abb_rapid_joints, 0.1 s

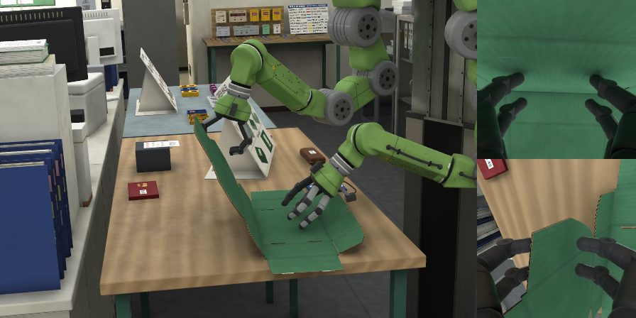R joints 2 -28 82 74 118 141 -26, 501 -246 163, 31 -13 -94, -77 55 -33, 45, tips 18 -30 131, 18 30 131, -18 30 131, -18 -31 131. L joints -41 -21 9 124 148 80 80, 416 -45 30, 62 -35 -70, 48 88 -1, 80, tips 19 48 146, 18 -48 147, -18 -48 147, -18 48 147. Torso joints 669. Base. Camera 1406 1242 605, -52 -81 -26, -83 55 -4
T_ROB_R: MoveAbsJ [2.5,-27.9,82.5,73.6,118.4,140.7,-25.6], vmax, fine, tool0;
T_ROB_R: g_MoveTo 44.6;
T_ROB_R: Set_thumb [18.4,-30.3,130.6];
T_ROB_R: Set_index [18.4,30.3,130.8];
T_ROB_R: Set_middle [-18.4,30.4,130.9];
T_ROB_R: Set_ring [-18.4,-30.6,131.0];
T_ROB_L: MoveAbsJ [-40.9,-20.9,8.8,123.9,148.3,79.6,79.8], vmax, fine, tool0;
T_ROB_L: g_MoveTo 80.4;
T_ROB_L: Set_thumb [19.0,48.2,145.9];
T_ROB_L: Set_index [18.4,-48.2,146.7];
T_ROB_L: Set_middle [-18.4,-48.0,146.6];
T_ROB_L: Set_ring [-18.4,47.8,146.9];
Set_torso [669.4];
Set_base [0.0,0.0,0.0];

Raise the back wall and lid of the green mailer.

T_ROB_R: MoveAbsJ [1.7,-26.6,82.0,71.9,117.2,141.6,-23.7], vmax, fine, tool0;
T_ROB_R: Set_thumb [18.4,-29.5,131.2];
T_ROB_R: Set_index [18.4,30.5,130.9];
T_ROB_R: Set_middle [-18.4,30.6,130.2];
T_ROB_R: Set_ring [-18.4,-30.8,130.7];
T_ROB_L: MoveAbsJ [-39.3,-22.8,9.1,125.6,150.1,80.2,76.8], vmax, fine, tool0;
T_ROB_L: g_MoveTo 79.4;
T_ROB_L: Set_thumb [19.0,48.2,146.9];
T_ROB_L: Set_index [18.4,-48.0,146.8];
T_ROB_L: Set_middle [-18.4,-48.4,147.5];
T_ROB_L: Set_ring [-18.4,48.5,147.0];
Set_base [-0.1,0.0,0.0];
